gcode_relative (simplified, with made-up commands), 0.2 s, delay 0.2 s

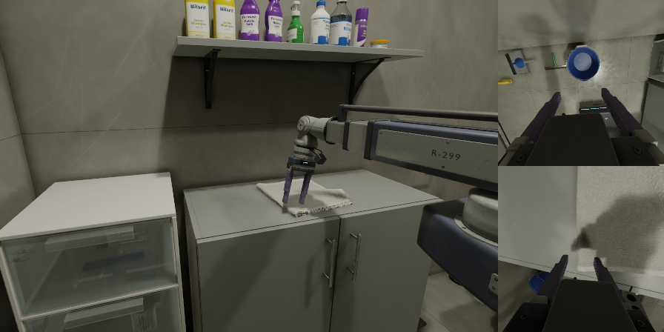R 174 -660 845, 21 5 -98, -98 -1 -21, 50. L 792 169 840, 0 0 -100, 0 -100 0, 80. Camera 561 54 1182, -30 -92 -27, -95 31 0

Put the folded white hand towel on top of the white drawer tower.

T1 G91 G1 X2.0 Y1.9 Z-0.5 A-0.9 B3.6 C0.3 S50.4
